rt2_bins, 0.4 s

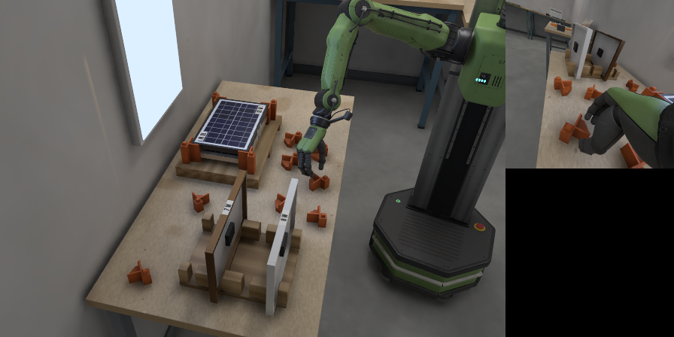R 562 -409 54, 12 25 -96, 93 -36 2, 35, tips 15 20 124, 23 70 126, 6 70 126, -10 40 66. Base. Camera 1624 -70 972, -68 -36 -64, -46 89 0

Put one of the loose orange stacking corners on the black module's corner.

0 128 128 114 123 134 124 199 128 130 128 128 128 128 128 128 128 129 128 128 128 128 128
